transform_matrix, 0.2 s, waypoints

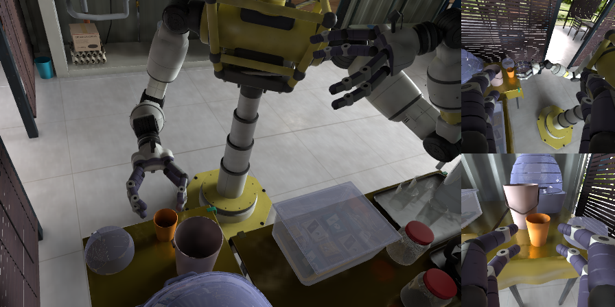R 695 -217 69, 86 46 -22, 47 -88 0, 95, tips 29 -60 235, 29 61 234, -29 61 234, -29 -61 234. L 442 202 539, 13 -86 -49, -96 -23 15, 202, tips 29 117 235, 29 -117 234, -29 -117 234, -29 117 234. Camera 1330 -10 932, -74 -2 -67, -15 98 15
right matrix: 0.197 0.472 0.859 0.695 0.106 -0.881 0.460 -0.217 0.975 0.000 -0.224 0.069; gripper: 0.095; thumb: 0.029 -0.060 0.235; index: 0.029 0.061 0.234; middle: -0.029 0.061 0.234; ring: -0.029 -0.061 0.234
left matrix: 0.241 -0.961 0.132 0.442 -0.450 -0.232 -0.862 0.202 0.860 0.149 -0.489 0.539; gripper: 0.202; thumb: 0.029 0.117 0.235; index: 0.029 -0.117 0.234; middle: -0.029 -0.117 0.234; ring: -0.029 0.117 0.234

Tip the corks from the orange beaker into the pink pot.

right matrix: 0.198 0.472 0.859 0.715 0.106 -0.882 0.460 -0.206 0.974 0.000 -0.225 0.062; gripper: 0.086; thumb: 0.029 -0.055 0.235; index: 0.029 0.056 0.234; middle: -0.029 0.056 0.234; ring: -0.029 -0.056 0.234
left matrix: 0.242 -0.961 0.132 0.442 -0.450 -0.231 -0.863 0.202 0.860 0.149 -0.488 0.538
